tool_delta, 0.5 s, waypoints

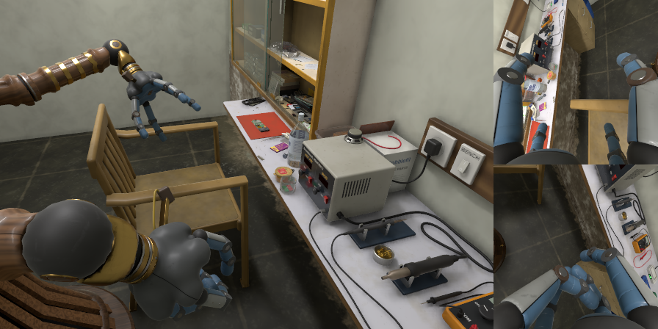R -53 465 343, 46 79 41, 68 -1 -74, 0, tips 0 34 121, 25 0 179, 0 1 159, -25 0 179. L -237 420 908, 65 62 -45, -60 4 -80, 195, tips 0 110 179, 110 0 179, 0 -110 179, -110 0 179. Camera 609, 0 55 84, 100 0 0

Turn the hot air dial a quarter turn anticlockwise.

R472499536500500500500t500500498i500500500m500490489r500500500 L464502528500500500500
